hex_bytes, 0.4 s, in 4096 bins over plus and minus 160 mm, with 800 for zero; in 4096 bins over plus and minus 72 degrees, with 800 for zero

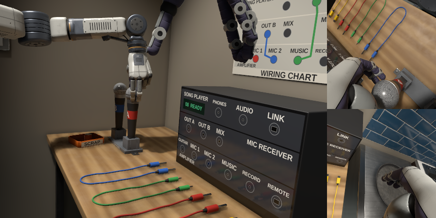R 44 -16 386, 0 100 0, 100 0 4, 96, tips 15 -12 123, 21 106 124, 4 106 125, -13 107 122, -28 104 102. L -97 120 977, -6 89 46, -26 -46 85, 59, tips 17 -9 125, 24 -84 126, 6 -83 126, -10 -42 57, -22 -41 52. Camera 334, 1 17 98, 100 -6 0

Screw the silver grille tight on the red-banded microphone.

7FF8008008008008000008008008008008008008008008008008008008008008007FF7FD7448008008005477F87FB8018007F58007FD7F380080280583B80A811828
